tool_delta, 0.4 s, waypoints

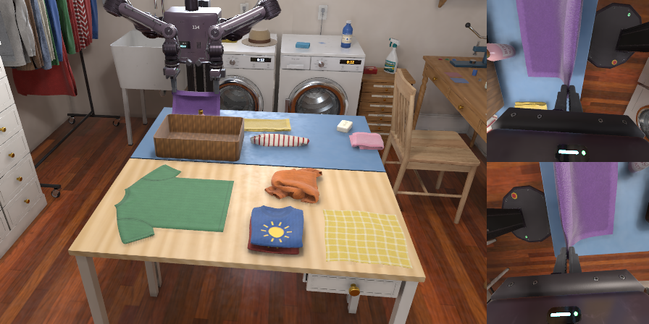R -346 745 1958, 1 100 1, -9 1 -100, 4. L -130 745 1937, 0 100 -1, 9 1 100, 4. Base. Camera 870, 0 51 86, 100 0 0

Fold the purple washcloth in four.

R499482516500500500501 L500518515500500500501 B500500500
